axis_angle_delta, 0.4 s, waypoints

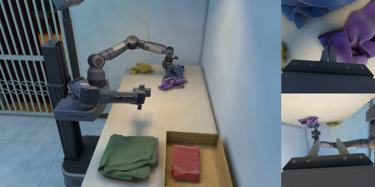R 449 -75 188, 0 95 -31, -100 0 0, 52. L 608 421 46, -5 8 -100, 58 -81 -9, 3. Base. Camera 582 -1415 973, -10 85 -52, 99 10 -1

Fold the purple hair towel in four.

right position: -0.1 0.0 0.0
left position: -0.9 -2.1 6.7; rotation: -0.32 -0.49 -0.81 9.9; gripper: 0.2
